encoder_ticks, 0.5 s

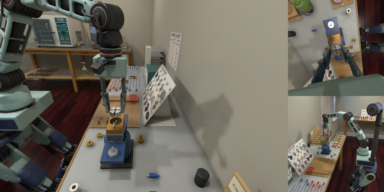R joints 5 31 -23 74 12 77 63, 553 -184 249, 0 1 -100, -100 0 0, 41. Torso joints 336. Base. Camera 631 -600 514, 6 88 -47, 100 -5 3
2106,2401,1791,2895,2185,2924,2762,41,336,0,0,2048

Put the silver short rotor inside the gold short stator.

2104,2408,1794,2926,2186,2886,2758,35,336,0,0,2048
